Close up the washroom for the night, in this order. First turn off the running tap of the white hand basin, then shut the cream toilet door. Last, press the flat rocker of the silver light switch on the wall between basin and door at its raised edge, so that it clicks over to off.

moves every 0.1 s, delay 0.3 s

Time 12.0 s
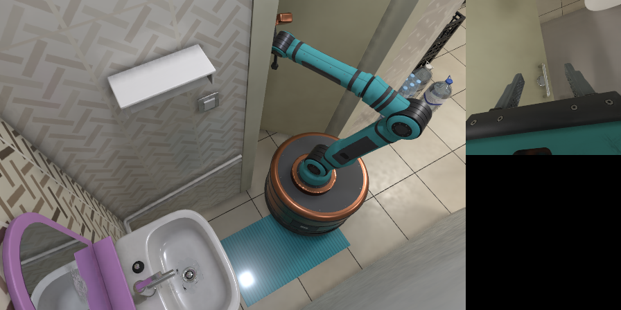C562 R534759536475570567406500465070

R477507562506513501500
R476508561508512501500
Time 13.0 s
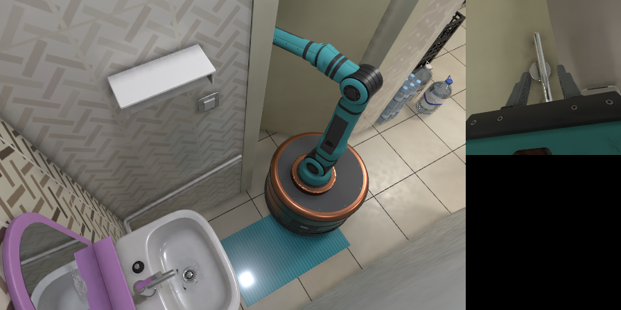C562 R519766586496559580400500495046

R499500500
R500500498501500500460
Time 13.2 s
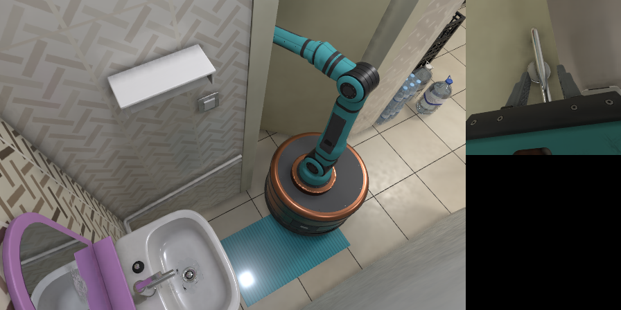C562 R518767590496559581400500495046

R500500498500500500460
R499500498500500500467
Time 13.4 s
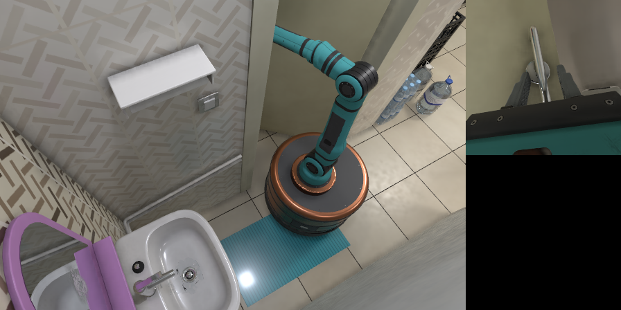C562 R518767591496559581400500495046

hold
R498500498
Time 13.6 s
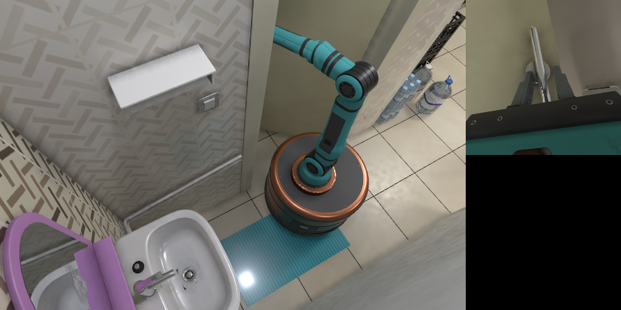C562 R518767591496559581400500495022

hold
hold
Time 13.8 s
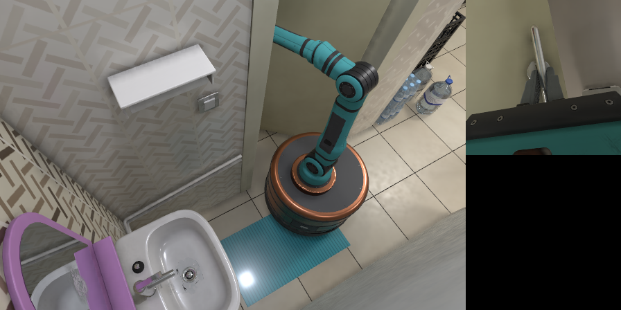C562 R519767591496559581400500496014

hold
hold
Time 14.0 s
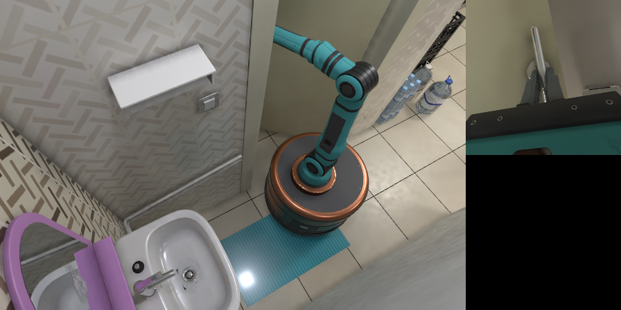C562 R519767591496559581400500496014

R497500493501499500500
R497500487501497500500
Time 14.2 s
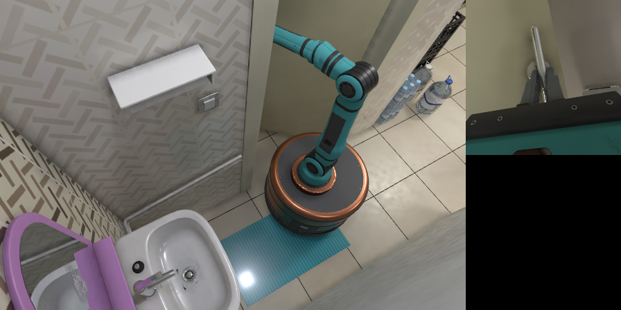C562 R519767591497559581400500496014

R495500473501494500500
R494500461502491500500
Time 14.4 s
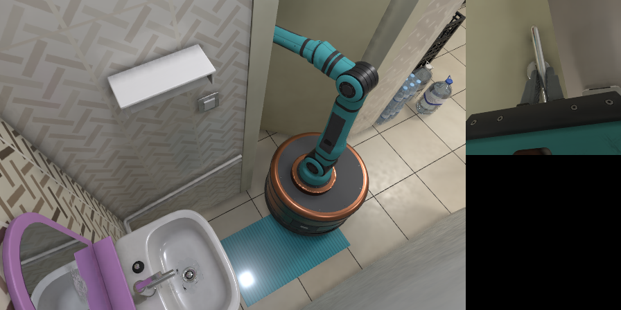C562 R519767591497559581400500496014

R494500447502487500500
R495500438503485500500
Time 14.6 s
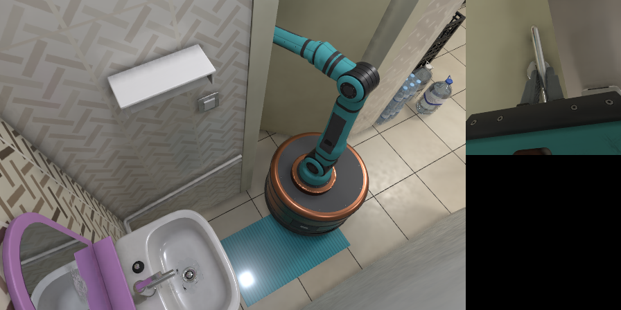C562 R518767589495559581400500494014

R497500433503484501500
R499500432503484501500
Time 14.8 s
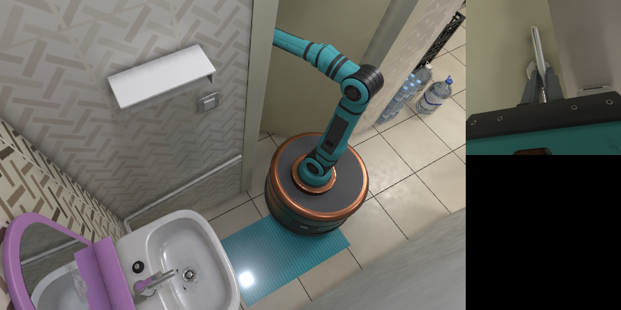C562 R518767583491558581401500489014

R501500433503484501500
R503500433503484501500
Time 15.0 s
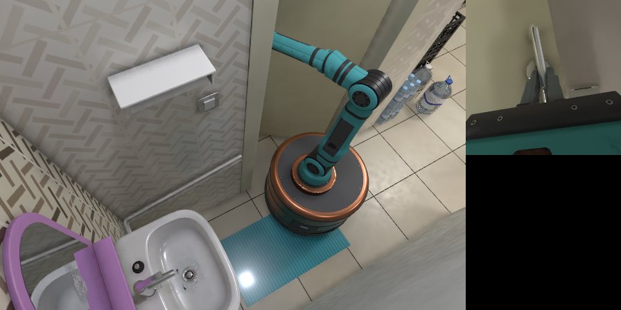C562 R517767572485557580402500481014

R506500433503484502500
R508500432503484502500
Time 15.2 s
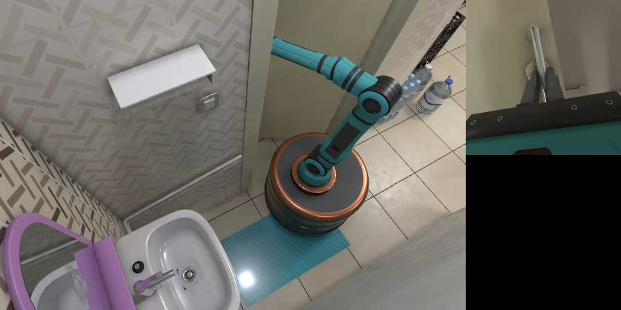C562 R517767561477557579404500472014

R510500433503484502500
R512500433503484502500
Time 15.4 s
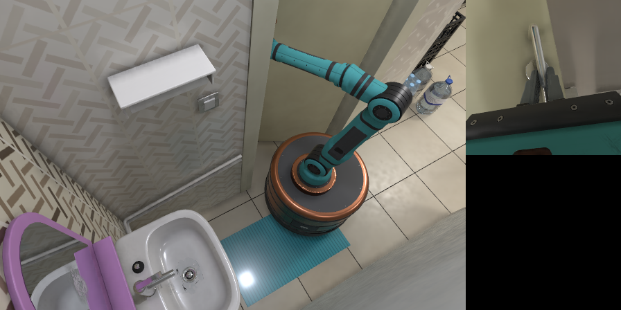C562 R518767551470556578407500464014

R515500434504483502500
R517500434503483502500
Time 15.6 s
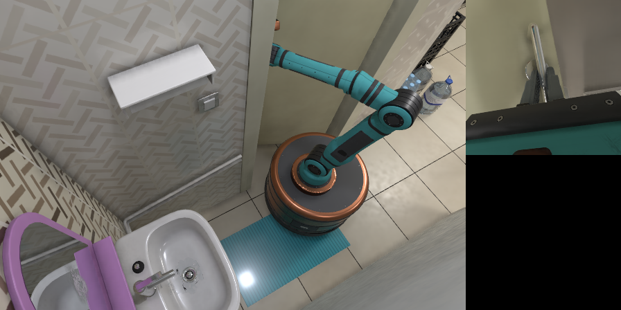C562 R520767540463555575410500456014

R519500435503484502500
R521500436502485502500
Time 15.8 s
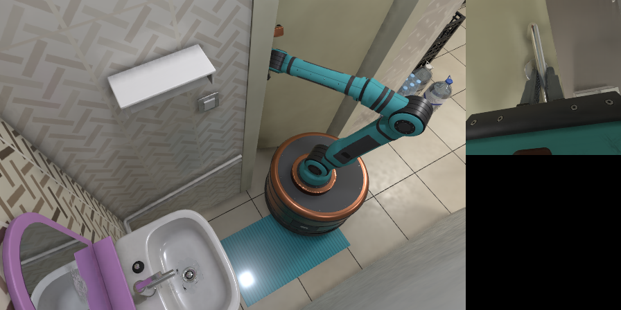C562 R522767529456554572415500448014

R523500437502486502500
R525500437502487502500
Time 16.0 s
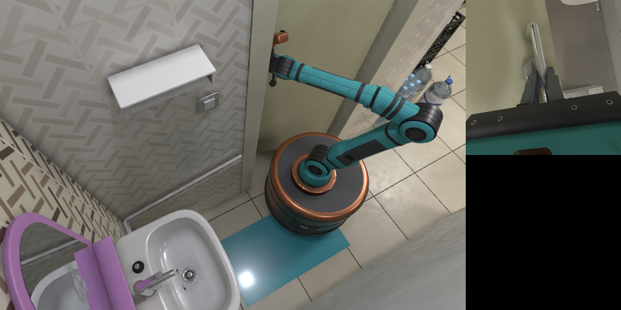C562 R526767518449552568420500440014

R526500440501488501500
R526500444501489501500
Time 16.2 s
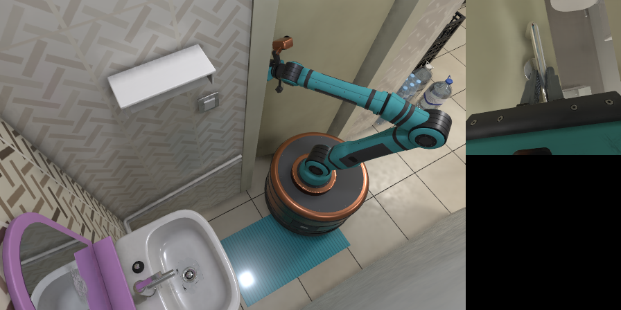C562 R529767508443551564425500433014

R522500453501490501500
R517500462501492501500
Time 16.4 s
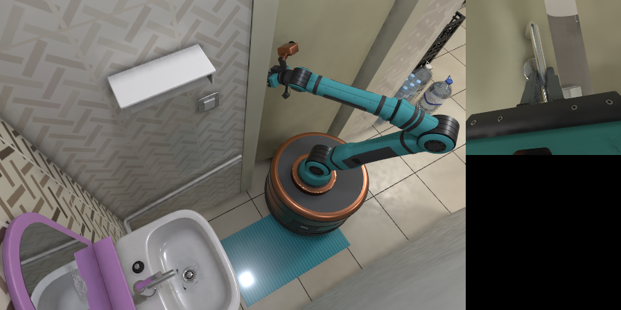C562 R534767498438551560430500428014

R512500472501494501500
R508500478501496501500
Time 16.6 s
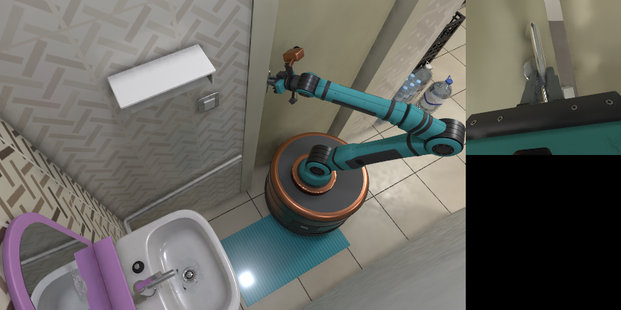C562 R539767490435551556435500424014

R506500482501497501500
R504500484501497501500
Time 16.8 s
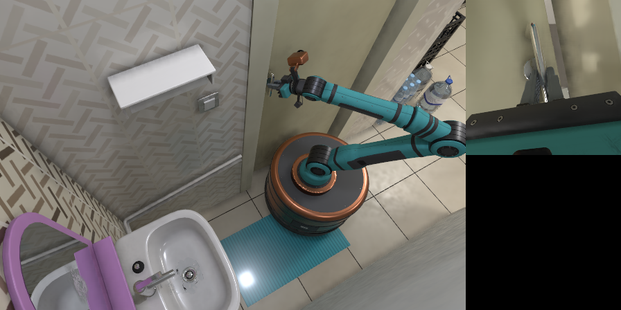C562 R542767484432551553438500421014

hold
R499500492
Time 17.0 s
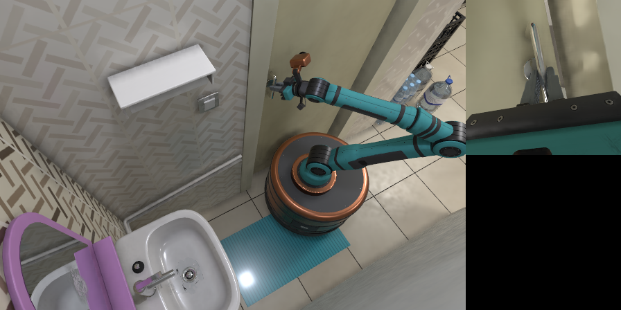C562 R544767481431551552440500420014

hold
hold
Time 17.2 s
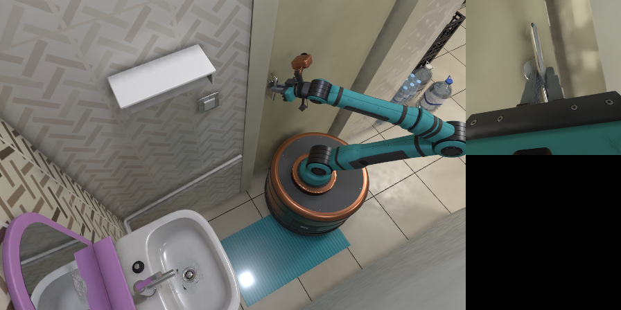C562 R545767480430551551441500419014

R498500494500499500522
hold
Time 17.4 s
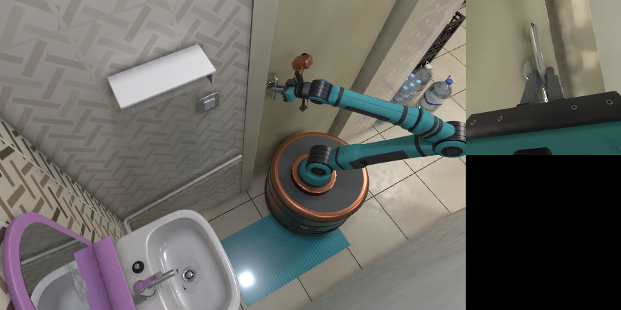C562 R545767480430550550442500419014

R498501494
hold
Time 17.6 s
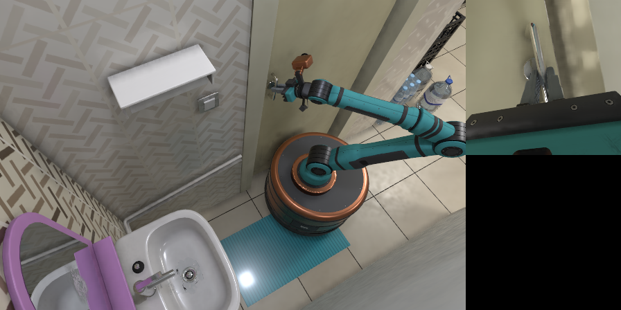C562 R545767480430550550442500419014

R501501493
R507499487
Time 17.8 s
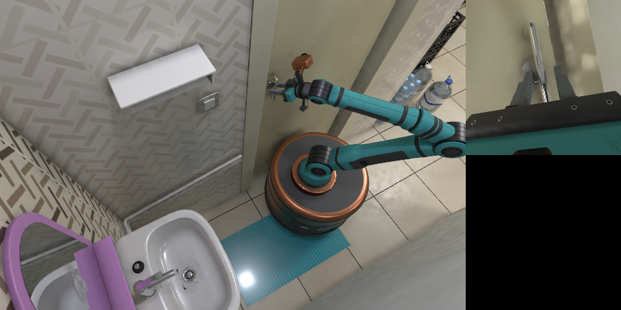C562 R545766479429550550442500418036

R513496480500500499464
R517494472499500498500
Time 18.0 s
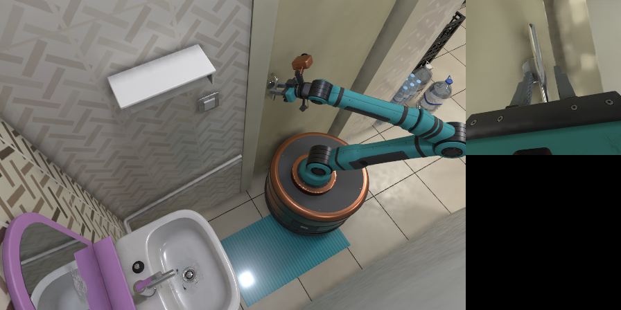C562 R545767479429550550442500418036

R519492468498499496500
R515489461496498495500
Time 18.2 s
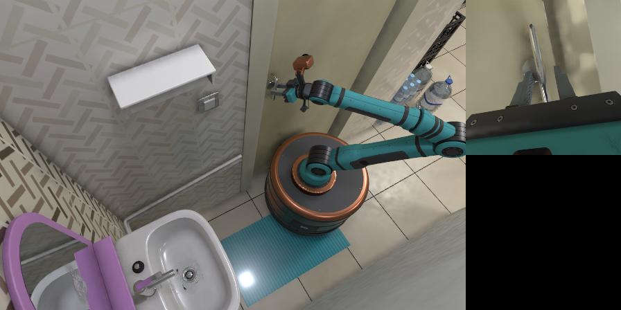C562 R546766478429550550442500418035

R507487464495497492500
R499485464493497491500
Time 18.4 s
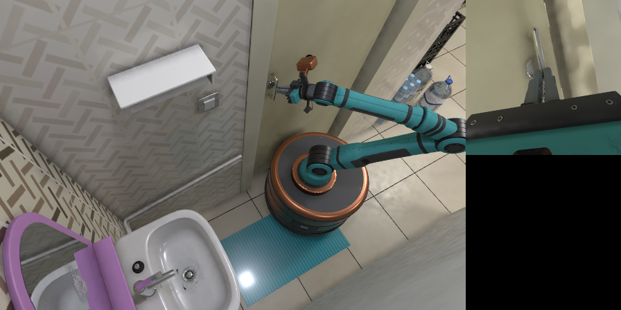C562 R550765475431551551441500419000

R491483465493497490500
R481482465494498492500
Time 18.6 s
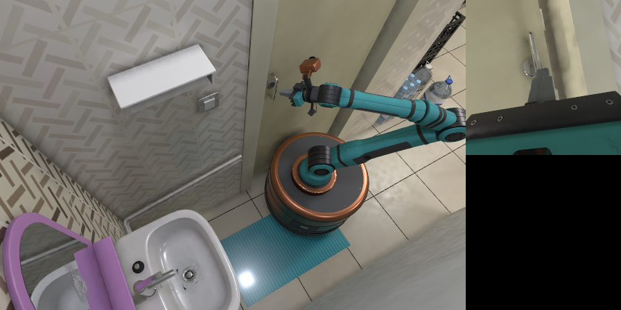C562 R553763469431554549442500418000

R471480465
R461479465499499498500
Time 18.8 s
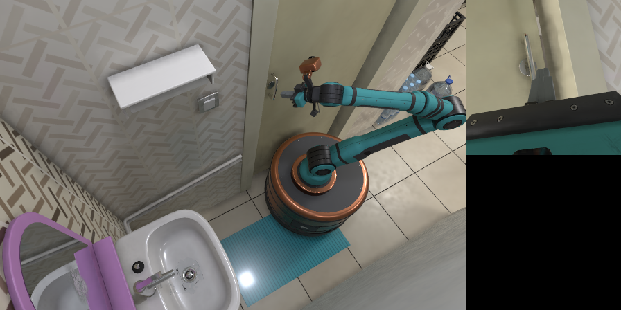C562 R553760464433559546443500418000

R452477464501499500500
R446476462502499502500
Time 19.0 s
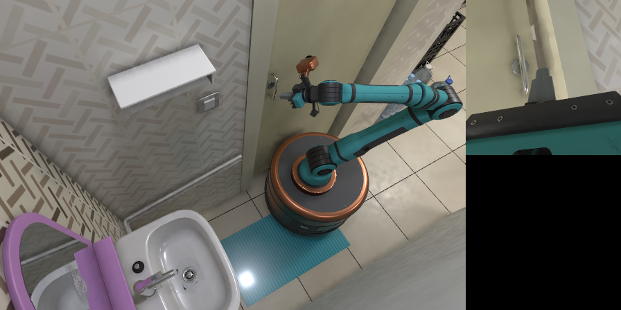C562 R550757459435563543444500417000

R442475461502500503500
R441475462502501504500
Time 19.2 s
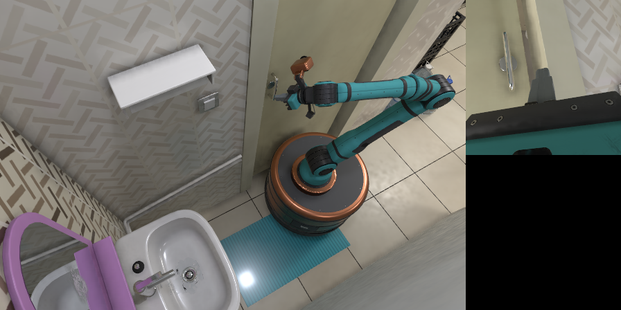C562 R543753454436564543445500417000

R441475463503501504500
R441476463503502504500
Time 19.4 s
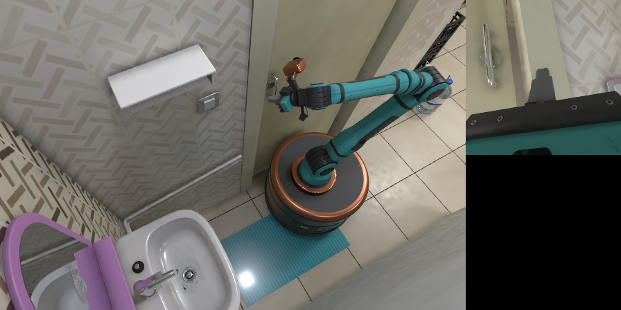C562 R534749448435562543445500417000

R441477463503503505500
R440477464503504505500
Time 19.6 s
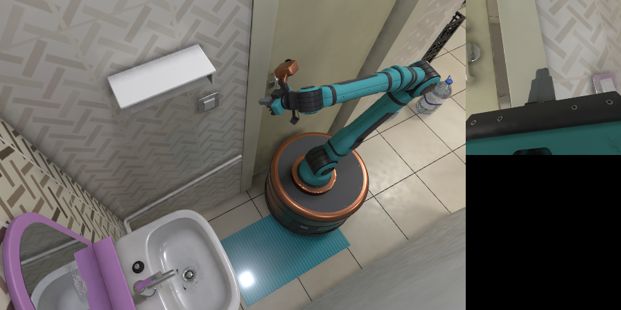C562 R525744442434561545444500417000

R440478464504505505500
R441478465504506505500
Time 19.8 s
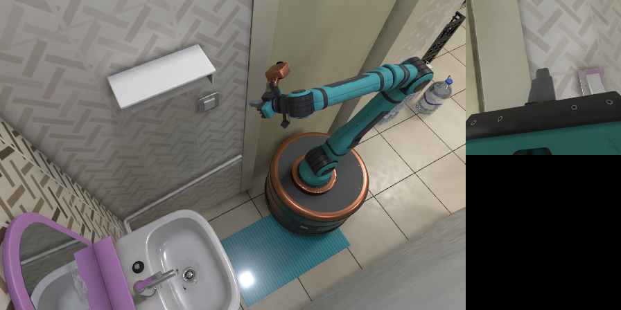C562 R515740436433558546443501418000

R442479465504506505500
R448481468503506505500
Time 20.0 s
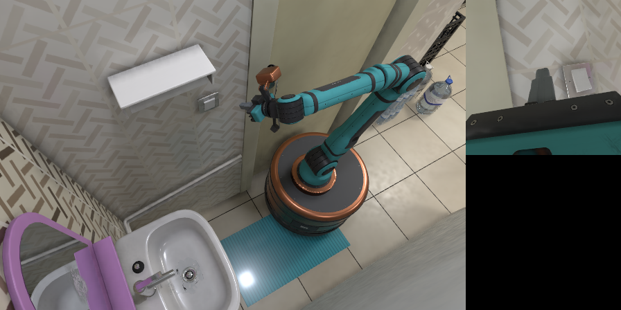C562 R505736431433556549441500419000

R459486474502505504500
R472491483
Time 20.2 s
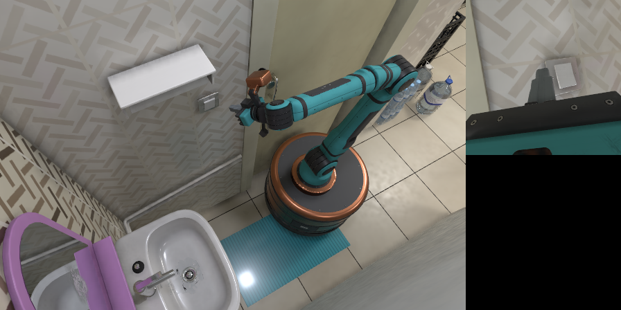C562 R496732425433553553438501421000

R485495491
R494498496501500501500
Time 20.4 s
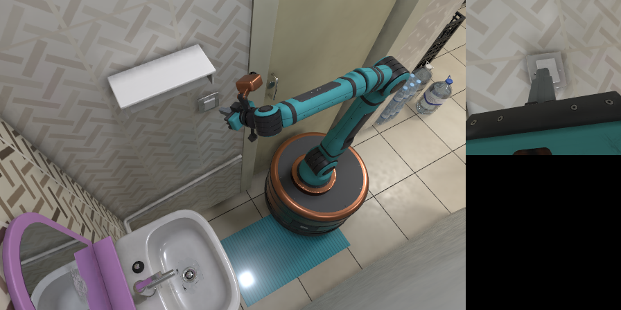C562 R487729420434550556436500424000

hold
R499501498501500500500
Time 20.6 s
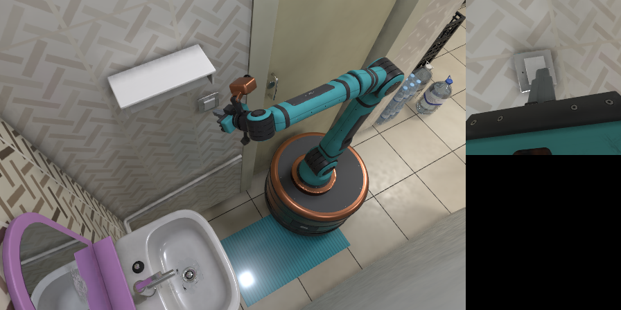C562 R482727417435549557434500425000

hold
hold
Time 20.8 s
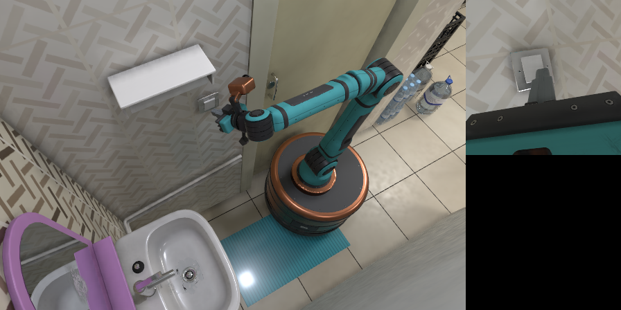C562 R482727417434549558434500425000

hold
hold
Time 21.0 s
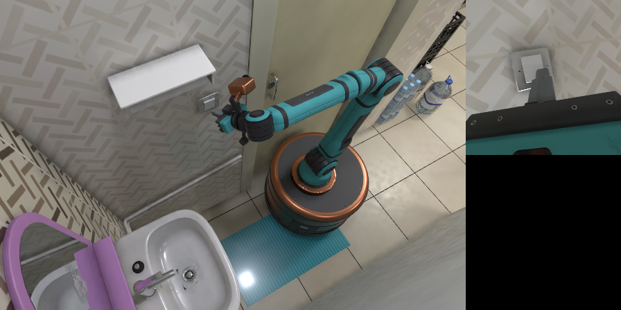C562 R482727417434548558434500425000

hold
hold
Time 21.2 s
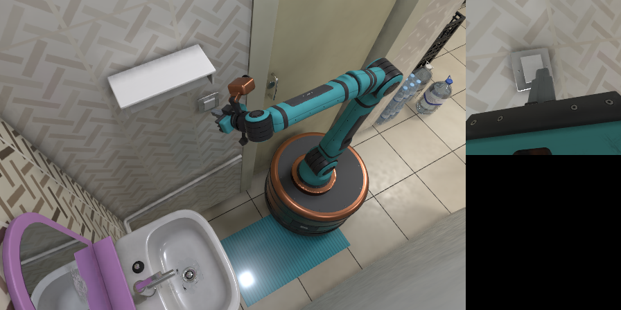C562 R482727417434548558434500425000

R500502499
hold
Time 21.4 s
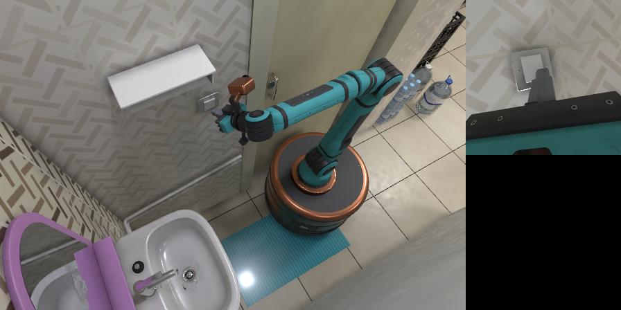C562 R482727417434548558434500425000

hold
R500501498
